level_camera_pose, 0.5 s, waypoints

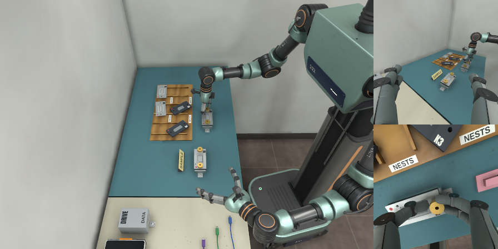R 60 1060 1037, 0 100 -1, 31 1 95, 17, tips 0 -20 129, 12 8 129, -12 21 132. L 70 871 492, -57 19 80, 81 0 58, 126, tips 0 75 145, 12 -74 147, -12 -74 147. Base. Camera 1095, -3 75 66, 100 4 0
R515765509500600499531501595017t500500500i500500500m500500500 L518718373443519580581500558126t500500500i500500500m500500500 B500500500

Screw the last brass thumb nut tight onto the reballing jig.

R517765509500600499531500595037t500493500i500520501m500505499 L518717373443518580581500558126
